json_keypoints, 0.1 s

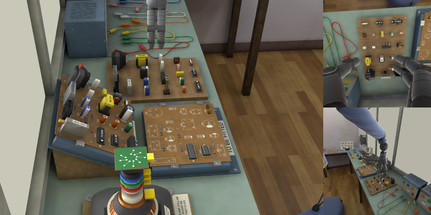R 813 -219 930, 0 0 -100, -15 99 0, 95, tips 0 -59 177, 15 59 178, -15 59 178. Base. Camera 623 946 1591, 11 -76 -64, -99 -16 3
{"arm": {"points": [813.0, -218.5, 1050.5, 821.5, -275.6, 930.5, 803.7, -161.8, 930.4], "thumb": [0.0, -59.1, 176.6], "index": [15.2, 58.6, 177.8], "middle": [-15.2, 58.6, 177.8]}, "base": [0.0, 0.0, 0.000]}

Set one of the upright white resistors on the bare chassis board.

{"arm": {"points": [800.2, -226.9, 1030.3, 822.8, -272.5, 910.3, 776.8, -181.7, 910.3], "thumb": [0.0, -56.1, 176.6], "index": [15.2, 46.6, 177.8], "middle": [-15.2, 46.6, 177.8]}}
